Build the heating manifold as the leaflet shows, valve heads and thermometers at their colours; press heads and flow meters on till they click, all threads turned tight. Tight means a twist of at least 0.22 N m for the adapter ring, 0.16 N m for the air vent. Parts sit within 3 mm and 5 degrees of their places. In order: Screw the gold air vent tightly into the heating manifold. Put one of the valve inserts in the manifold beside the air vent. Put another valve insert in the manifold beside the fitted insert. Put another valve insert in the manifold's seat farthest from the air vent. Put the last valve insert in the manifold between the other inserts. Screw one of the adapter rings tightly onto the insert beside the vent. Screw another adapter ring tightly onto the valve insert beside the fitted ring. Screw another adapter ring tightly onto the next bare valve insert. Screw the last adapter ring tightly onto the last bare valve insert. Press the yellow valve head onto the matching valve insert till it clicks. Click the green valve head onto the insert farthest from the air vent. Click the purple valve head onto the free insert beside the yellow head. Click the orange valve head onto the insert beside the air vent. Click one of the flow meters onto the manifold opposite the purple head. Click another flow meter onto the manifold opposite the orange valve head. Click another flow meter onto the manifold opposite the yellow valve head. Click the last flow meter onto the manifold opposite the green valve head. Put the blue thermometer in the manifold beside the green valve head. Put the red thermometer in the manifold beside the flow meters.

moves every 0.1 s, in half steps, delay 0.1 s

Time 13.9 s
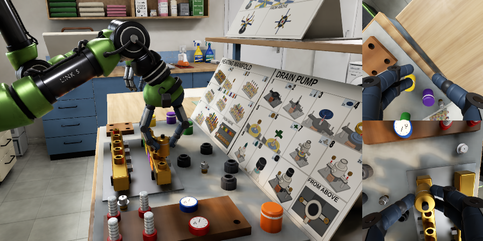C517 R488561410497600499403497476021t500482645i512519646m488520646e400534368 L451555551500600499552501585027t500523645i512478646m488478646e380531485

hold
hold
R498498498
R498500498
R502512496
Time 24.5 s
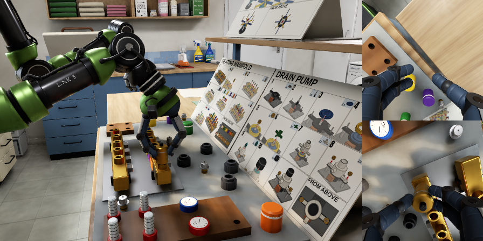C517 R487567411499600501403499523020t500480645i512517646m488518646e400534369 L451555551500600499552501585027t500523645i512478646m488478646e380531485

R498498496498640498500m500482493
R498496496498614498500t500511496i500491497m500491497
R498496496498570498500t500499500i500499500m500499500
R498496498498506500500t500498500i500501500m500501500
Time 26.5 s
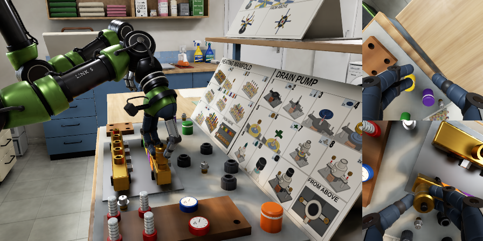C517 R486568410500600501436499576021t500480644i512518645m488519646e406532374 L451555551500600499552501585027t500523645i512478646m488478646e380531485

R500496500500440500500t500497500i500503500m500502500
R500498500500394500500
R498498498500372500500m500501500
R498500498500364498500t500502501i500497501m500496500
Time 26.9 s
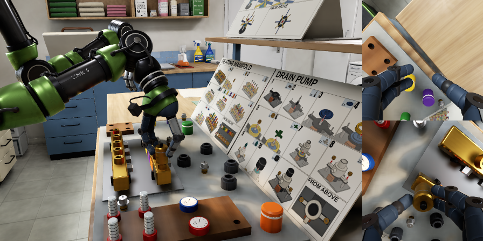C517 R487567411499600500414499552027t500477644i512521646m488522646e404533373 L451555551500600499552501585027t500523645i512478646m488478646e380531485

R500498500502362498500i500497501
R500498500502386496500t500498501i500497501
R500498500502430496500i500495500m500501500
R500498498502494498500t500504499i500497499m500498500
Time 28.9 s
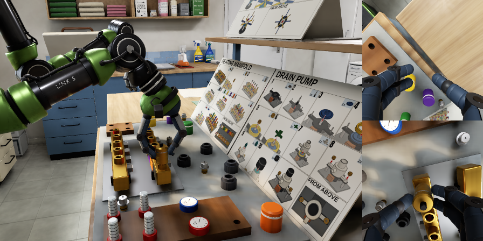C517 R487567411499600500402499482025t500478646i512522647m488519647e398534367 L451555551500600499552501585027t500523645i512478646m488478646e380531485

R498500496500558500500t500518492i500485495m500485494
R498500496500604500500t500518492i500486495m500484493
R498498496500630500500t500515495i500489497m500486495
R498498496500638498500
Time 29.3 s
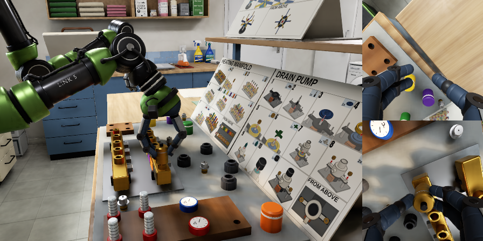C517 R487567411499600500403499523020t500481644i512518646m488518646e400534369 L451555551500600499552501585027t500523645i512478646m488478646e380531485

R498498496500638498500t500517493i500488496m500484494
R498498496498614498500t500509497i500494498m500492497
R498498498498570500500t500500499i500500499m500499500
R498498498498506500500t500498500i500501500m500501500
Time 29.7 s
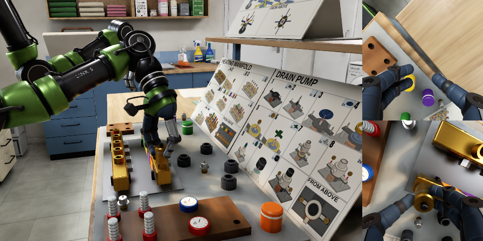C517 R487567410500600501436500577021t500481644i512519646m488519647e406532374 L451555551500600499552501585027t500523645i512478646m488478646e380531485

R500498498500440500500t500497500i500502500m500502500
R500498498500392500500t500497500i500503500m500503500
R500498498500370500500
R498498500500362500500t500498501i500496500m500495500
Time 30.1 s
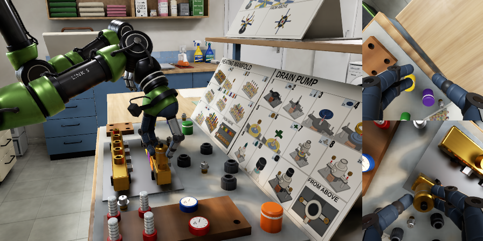C517 R487567410499600500415499552028t500477644i512522646m488522647e404533373 L451555551500600499552501585027t500523645i512478646m488478646e380531485

R500498500502362498500t500498501i500496501
R500498500502386496500
R502498500502430496500i500495500m500499499
R500498500502494498500i500494499m500500499
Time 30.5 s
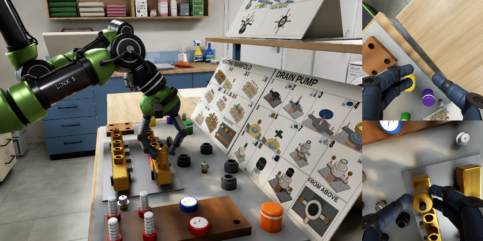C517 R486567411499600499402499482027t500475645i512519647m488519647e398534367 L451555551500600499552501585027t500523645i512478646m488478646e380531485

R500498498502558500500t500505499i500495498m500495498
R500500498502606500500t500514496i500489496m500487496
R502498498500630498500t500521491i500484493m500481493
R502498498500638498500t500521491i500484493m500480493
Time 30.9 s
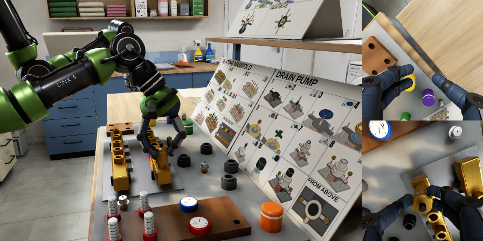C517 R486568410498600500401498513021t500478645i512515646m488518646e398534367 L451555551500600500552500585027t500523645i512478646m488478646e380531485

R500496498498640498500i500483493m500480492
R500496498498616498500t500510497i500491497m500489497
R502496498498572498500t500499500i500500501m500499500
Rt500498500i500502500m500502500
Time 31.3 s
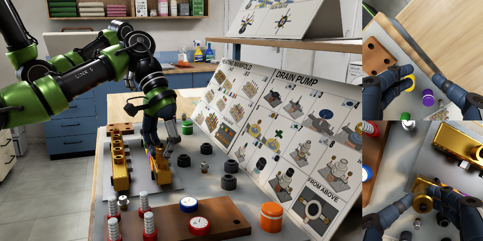C517 R486568410499600501438499578021t500479644i512516646m488518647e407532375 L451555551500600499552501585027t500523645i512478646m488478646e380531485

Rt500497500i500503500m500503500
Rt500497500i500502499m500502499
Rt500498500
Rt500501500i500500499
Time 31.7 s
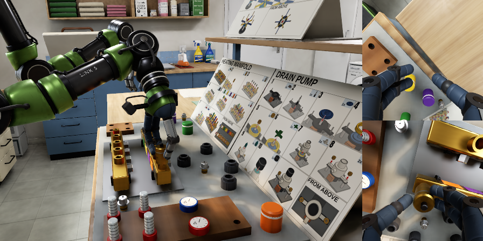C517 R487567410500600500441500581028t500476644i512520646m488522646e408532375 L451555551500600499552501585027t500523645i512478646m488478646e380531485

hold
R498498498500492500500
R498498498500456500500
R498500500500412500500
R498500500500380500500
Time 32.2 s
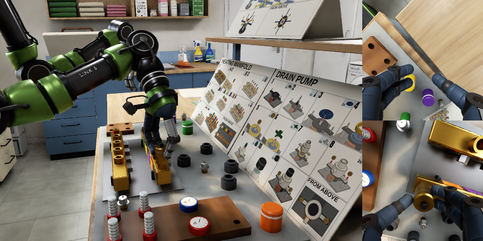C517 R487567410500600500436500577027t500477644i512521646m488522646e407532375 L451555551500600499552501585027t500523645i512478646m488478646e380531485

R498500498500366498500t500501501i500501500m500497500
R500498498502362498500t500502502i500501501m500496501
R500498500502370498500t500503501
R502498500502408496500t500499500m500496500
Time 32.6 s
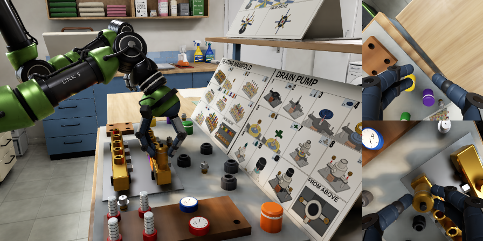C517 R486568411499600499401499514026t500477645i512521646m488520646e399534368 L451555551500600499552501585027t500523645i512478646m488478646e380531485

R500498498502460496500t500508497i500494498m500494498
R498498498502528498500t500516493i500487496m500488495
R498498496502584500500t500522490i500483493m500482492
R498498496500622500500t500519492i500487495m500485494
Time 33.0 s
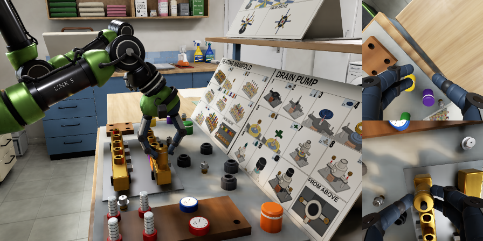C517 R487568411500600500402500481022t500480645i512519646m488518647e397534366 L451555551500600499552501585027t500523645i512478646m488478646e380531485

R498498496500636500500t500515494i500490496m500488495
R498496496498640500500i500490497
R498496496498632500500t500512496i500492498m500490497
R498496496498592498500t500504499i500497499m500496499
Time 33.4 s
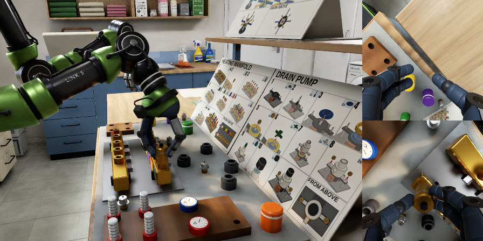C517 R487568410499600501414499551021t500481644i512518646m488518646e403533371 L451555551500600499552501585027t500523645i512478646m488478646e380531485

R498496498498540498500t500499500i500501500m500501500
R498498498500470500500t500498500i500502500m500502500
R498498500500414502500t500497500i500502500m500502500
R498500500500380500500
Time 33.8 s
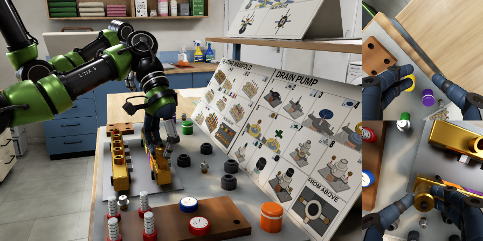C517 R487567410500600500436500577025t500479644i512521646m488520647e407532375 L451555551500600499552501585027t500523645i512478646m488478646e380531485

R500500500500366498500t500498501i500497501m500495500
R500498500502362498500t500498501
R500498500502368498500i500496500m500495500
R502496498502408496500i500494500m500501500
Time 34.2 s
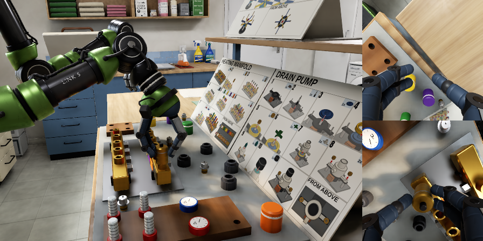C517 R486568411499600499400499505026t500476645i512519647m488518647e398534367 L451555551500600499552501585027t500523645i512478646m488478646e380531485

R502498498502458496500
R500498496502528498500t500505498i500495498m500495498
R498500498502584500500t500514495i500489495m500486495
R500500498500622500500t500521492i500483493m500480493
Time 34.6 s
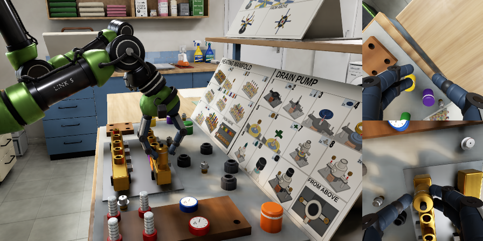C517 R487567411500600500402500481025t500476645i512518648m488519647e397534366 L451555551500600499552500585027t500523645i512478646m488478646e380531485

R500498498500636500500t500521492i500483493m500480493
R500496498500640498500
R500496498498632498500t500515495i500488496m500485495
R500496498498594498500t500505499i500496499m500495499
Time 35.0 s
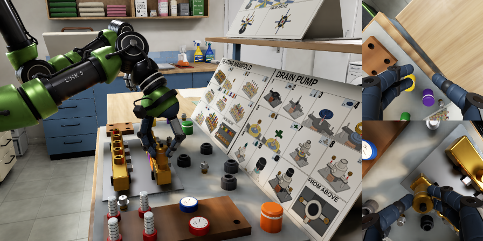C517 R486568410499600501414499550020t500480644i512516646m488518647e403533371 L451555551500600499552501585027t500523645i512478646m488478646e380531485

R502496498498544498500t500499500i500501500m500501500
R502498498500474500500t500498500i500502500m500502500
R502498498500416500500t500497499i500503499m500503499
R500500498500380500500t500497500
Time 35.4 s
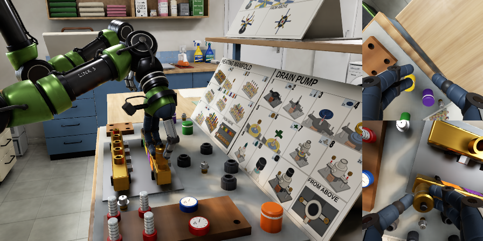C517 R486568410500600500436500577024t500478644i512518647m488520647e407532375 L451555551500600499552501585027t500523645i512478646m488478646e380531485

R500498498500366498500t500502502i500499500m500494500
R498498500500362498500t500502501i500501500m500495500
R500498500502368498500t500503501m500495500
R500498500502408496500t500501500i500499500m500498499
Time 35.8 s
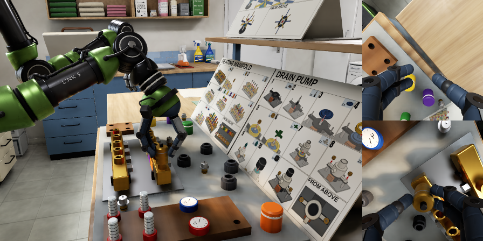C517 R487568411499600500401499515025t500477645i512520647m488519647e399534368 L451555551500600499552501585027t500523645i512478646m488478646e380531485

R500498498502460496500t500509497i500493498m500493497
R498500496502530498500t500517494i500486496m500486495
R498500496500584500500t500522490i500481493m500480492
R498498494500620500500i500483494
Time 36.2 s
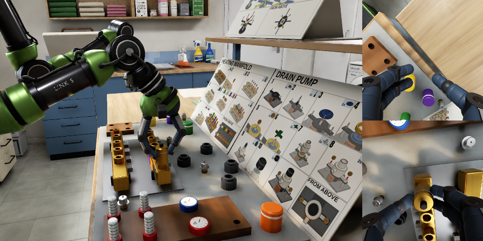C517 R487568411500600500401500487021t500480645i512518646m488517646e397534367 L451555551500600499552501585027t500523645i512478646m488478646e380531485

R498498494500636500500t500516494i500488496m500486495
R498498494500640500500t500517493i500487495m500485494
R498498494498632500500t500513495i500489497m500488496
R498498496498592500500t500505499i500496499m500496499
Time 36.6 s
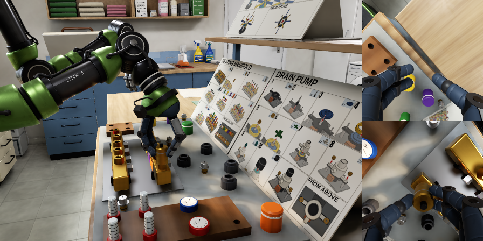C517 R487568411499600501420499560020t500480644i512518646m488517647e405532373 L451555551500600499552501585027t500523645i512478646m488478646e380531485

R498498496498540500500t500499500i500501500m500501500
R498498496500470500500t500498500i500502500m500502500
R498498498500414500500t500497500i500502500m500502500
R498500498500378500500t500497500i500502500m500502500
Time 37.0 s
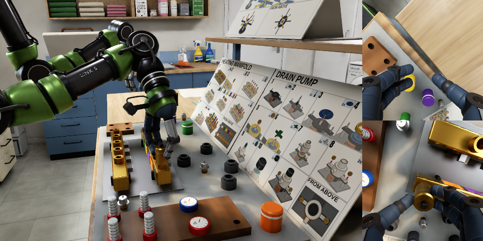C517 R487568410500600500436500577024t500479645i512521647m488519647e407532375 L451555551500600499552501585027t500523645i512478646m488478646e380531485

R498498500500364498500t500503501i500496500m500498500
R500498500502360498500t500503501i500495500m500498500
R502498502502368496500t500504500
R502498502502406496500t500499500i500495500
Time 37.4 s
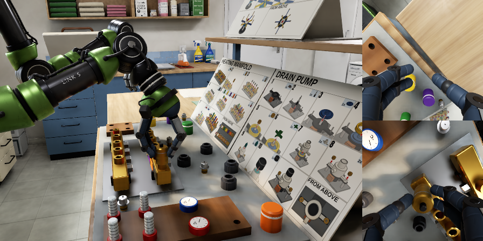C517 R486568410498600499400498505024t500478646i512518647m488520647e398534367 L451555551500600499552501585027t500523645i512478646m488478646e380531485

R500496500502458496500i500495500
R500498500502528498500t500510497i500493498m500492498
R498498498502584500500t500519493i500487495m500485495
R500498498500620500500t500525489i500482492m500480492
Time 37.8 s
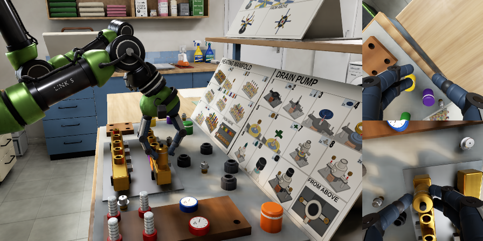C517 R486568410499600500402499481023t500478646i512517647m488519647e397534366 L451555551500600499552501585027t500523645i512478646m488478646e380531485

R500498498500634498500
R500498498498638498500i500482492
R498496498498632498500t500518493i500486494m500485494
R500496498498594498500t500506498i500495498m500495498
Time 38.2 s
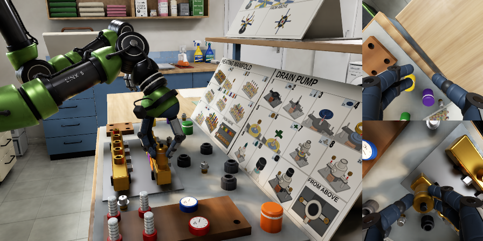C517 R486568410499600501414499551020t500480645i512516647m488518647e403533371 L451555551500600499552501585027t500523645i512478646m488478646e380531485

R500496498498542498500t500499500i500501500m500501500
R500496498500470500500t500498500i500502500m500502500
R500498500500414500500t500496500i500502500m500502500
R500498500500378500500t500496500i500503500m500503500
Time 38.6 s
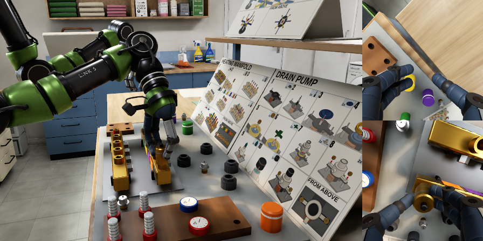C517 R486568410500600500436500577024t500478645i512519647m488520647e407532375 L451555551500600499552501585027t500523645i512478646m488478646e380531485

R498498498500366500500t500503501i500499500m500499500
R500498498500362498500t500504501
R500498500502368498500t500504500m500499499
R500498500502406496500t500504499i500496499m500496499
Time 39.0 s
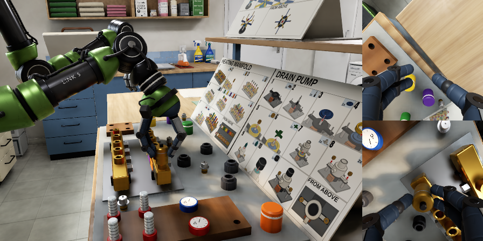C517 R487568411499600499400499505025t500478646i512520647m488520647e398534367 L451555551500600499552501585027t500523645i512478646m488478646e380531485

R500498500502458496500t500513495i500489496m500490497
R498500498502528498500t500520491i500483493m500483494
R498498498502584500500t500521490i500482493m500482493
R498498498500622500500t500522490i500482493m500482493
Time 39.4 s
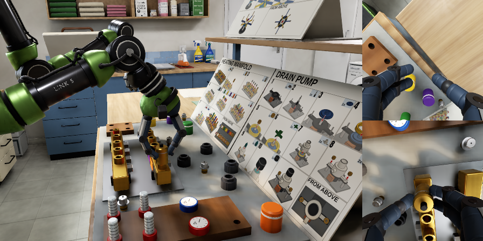C517 R487568411500600500401500487020t500481645i512517646m488518646e397534367 L451555551500600499552501585027t500523645i512478646m488478646e380531485

R498498498500636500500
R498498498498640498500t500521491
R498496498498632498500t500516493i500487495m500486495
R498496498498594498500t500506498i500495499m500495499
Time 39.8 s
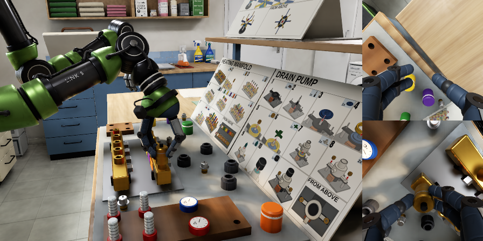C517 R487568410499600501414499551020t500481644i512517646m488518646e403533371 L451555551500600499552500585027t500523645i512478646m488478646e380531485

Rt500499500i500501500m500501500
Rt500498500i500502500m500502500
Rt500497500i500503500m500503500
Rt500497500i500503500m500503500
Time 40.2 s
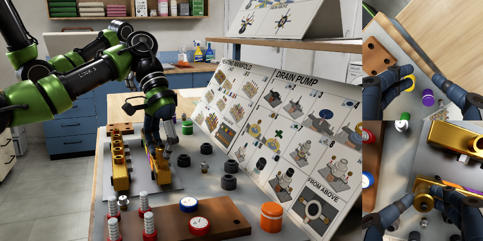C517 R486568410500600500441500581024t500479645i512519647m488520646e407532375 L451555551500600499552501585027t500523645i512478646m488478646e380531485

Rt500498500
Rt500499500
Ri500502500
R498500498500476500500t500499500i500502500m500501500
R498500498500434502500i500502500
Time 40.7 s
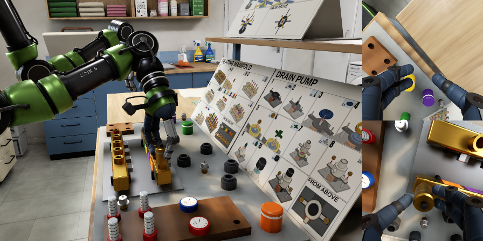C517 R487568410500600500439500579030t500476645i512523647m488523647e407532375 L451555551500600499552501585027t500523645i512478646m488478646e380531485

R498500498500394502500t500499501m500501500
R500498498500370500500
R500498500502364498500t500504500i500495500m500495500
R500498500502362498500t500505500
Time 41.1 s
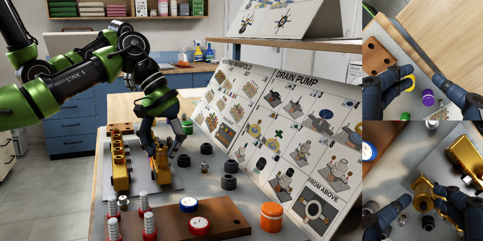C517 R487568411498600500403499524031t500476646i512523647m488523647e400534369 L451555551500600499552501585027t500523645i512478646m488478646e380531485

R500498500502388496500t500505500i500495500m500495500
R500498500502430496500t500499500i500495500m500495500
R500498498502494498500t500499500i500498500m500499500
R498500496502560500500t500509497i500493498m500494498
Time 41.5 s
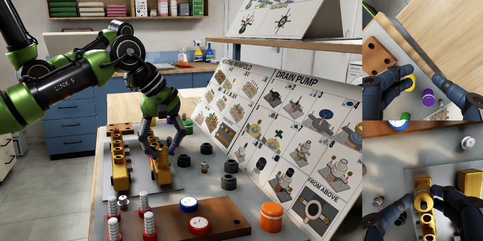C517 R487568411500600500403500476025t500478646i512520647m488519647e397534366 L451555551500600499552501585027t500523645i512478646m488478646e380531485

R498500496500606500500t500519493i500487495m500487495
R500500498500630500500t500524489i500482492m500482492
R498498498498638498500i500483493m500482493
R498498498498640498500
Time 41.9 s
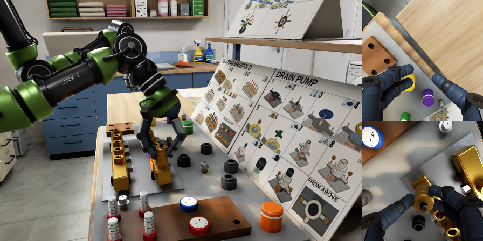C517 R487568410499600501405499532020t500481644i512517646m488518646e400534369 L451555551500600499552501585027t500523645i512478646m488478646e380531485

R498496498498614498500t500511496i500491497m500491497
R498496498498570500500t500499500i500500501m500500501
R500496498500506500500t500498500i500501500m500501500
R500498498500442500500t500497500i500502500m500502500
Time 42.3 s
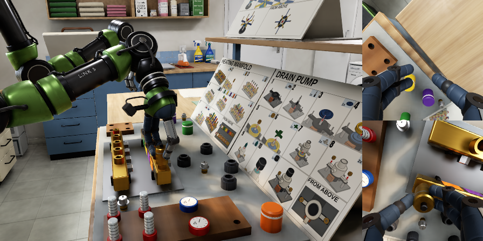C517 R486568410500600500440500580023t500479645i512519647m488520647e407532375 L451555551500600499552501585027t500523645i512478646m488478646e380531485

R500500498500394500500t500497500i500503499m500503499
R500500498500370500500
R498498500500362498500t500503501i500499500m500495500
R498498500502362498500t500503501i500501501m500496501
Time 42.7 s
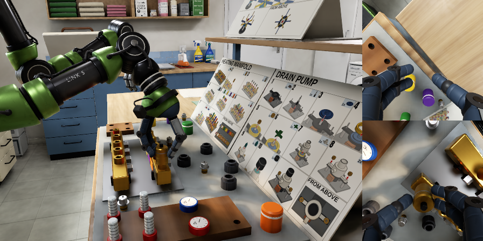C517 R487568411499600500403499525028t500477645i512521646m488522646e400534369 L451555551500600499552501585027t500523645i512478646m488478646e380531485

R500498500502386496500t500503500m500496500
R500498500502430498500t500501500i500499500m500499500
R500498498502494498500t500510497i500492498m500493498
R498498496500558500500t500517493i500486495m500486495
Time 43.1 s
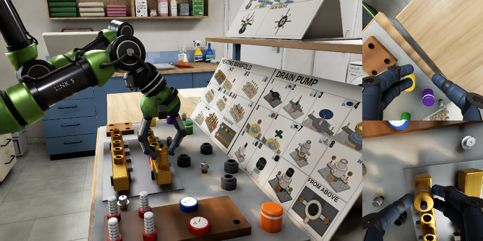C517 R487568411500600500403500477023t500479645i512520647m488519647e397534366 L451555551500600499552501585027t500523645i512478646m488478646e380531485

R498500496500606500500t500519492i500485495m500484494
R498498496500630500500t500514494i500490496m500488495
R498498496500638498500t500515494i500489496m500487495
R496498496498638498500t500517493i500487495m500485494
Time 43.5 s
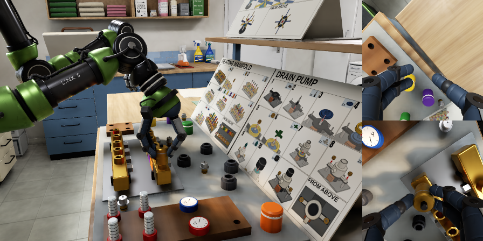C517 R487568411499600501406499533021t500481644i512518646m488518646e400534369 L451555551500600499552501585027t500523645i512478646m488478646e380531485

R496498496498614498500t500509497i500493498m500492498
R498496496498570500500t500501500i500500501m500500501
R498496498500506500500t500498500i500502500m500502500
R498498498500440502500t500497500i500503500m500502500
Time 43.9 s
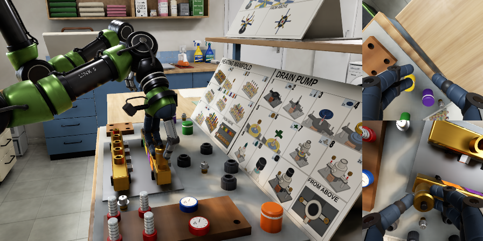C517 R487568410500600500439500579024t500479645i512520647m488520647e407532375 L451555551500600499552501585027t500523645i512478646m488478646e380531485

R498500498500392500500t500497499i500503499m500503499
R500500498500370500500t500498500
R500498500500362498500t500498501i500496500m500494500
R500498502502362498500t500498501i500496501m500495500
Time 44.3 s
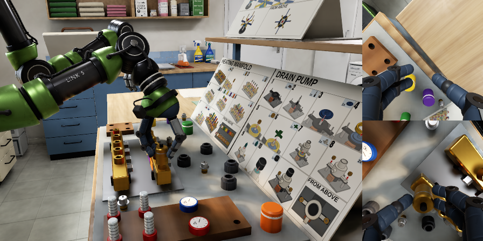C517 R486568410499600500406499534029t500476645i512523646m488522646e402533371 L451555551500600499552501585027t500523645i512478646m488478646e380531485

R502498500502386496500m500495500
R502498500502430496500i500495500m500500499
R502498498502494496500i500494500m500501500
R498498496502558500500t500504499i500496499m500496499
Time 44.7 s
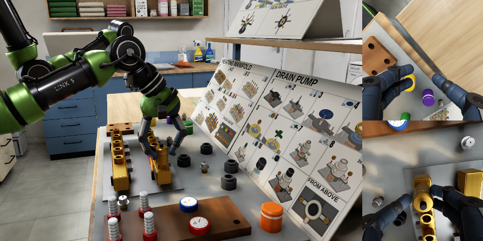C517 R487568411500600499403500476027t500475645i512519647m488519647e397534366 L451555551500600499552501585027t500523645i512478646m488478646e380531485

R498498496502606500500t500513496i500490496m500488497
R500498498500630500500t500520492i500485493m500482493
R502498500500638498500t500521491i500484493m500481492
R502496498498640498500m500480492
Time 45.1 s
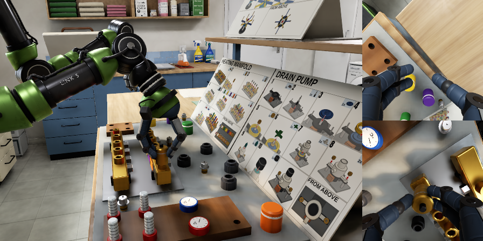C517 R486568410499600501409498541020t500479644i512515646m488518646e401533370 L451555551500600499552501585027t500523645i512478646m488478646e380531485

R502496498498616498500t500510497i500492498m500490497
R502496498498572498500t500499500i500501500m500499500
R502496498498508498500t500498500i500502500m500501500
R504498500500444498500t500496500i500504500m500501499
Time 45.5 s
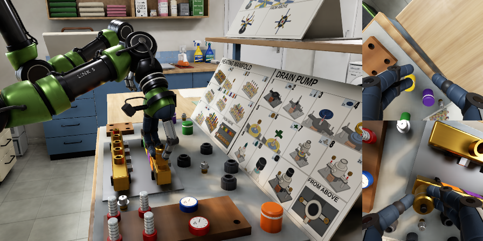C517 R486568410500600500439499579022t500479644i512515646m488521647e407532375 L451555551500600499552500585027t500523645i512478646m488478646e380531485

R504498502500396500500t500496500i500503500m500501499
R502498500500372500500
R500498500500364498500t500502502m500499500
R498498500502362498500t500501502i500501500m500500501
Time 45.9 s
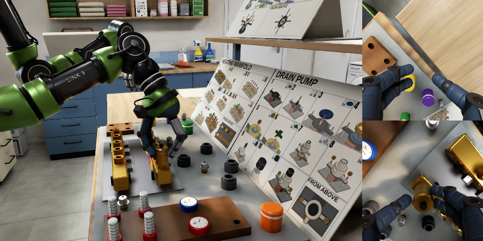C517 R487568411499600500406499534029t500475644i512520646m488522646e402533371 L451555551500600499552501585027t500523645i512478646m488478646e380531485

R500498500502386496500t500502501m500501500
R500498500502430496500t500505500m500501500
R500498498502494498500
R498500496502560500500t500505500
